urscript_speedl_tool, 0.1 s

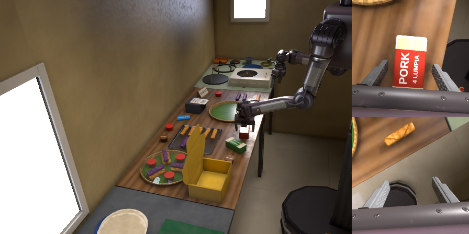R 604 905 2023, -11 99 12, 71 -1 70, 82. L 322 1016 1645, 9 93 36, 97 0 -24, 86. Base. Camera 1853, -5 48 88, 100 9 0

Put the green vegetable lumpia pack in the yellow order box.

speedl(in_tool([0.000, 0.000, 0.000, 0.00, 0.00, 0.00]), a=5) # right
rq_move(64) # right
speedl(in_tool([0.000, 0.000, 0.000, 0.00, 0.00, 0.00]), a=5) # left
rq_move(133) # left
set_base([0.000, 0.000, 0.00])
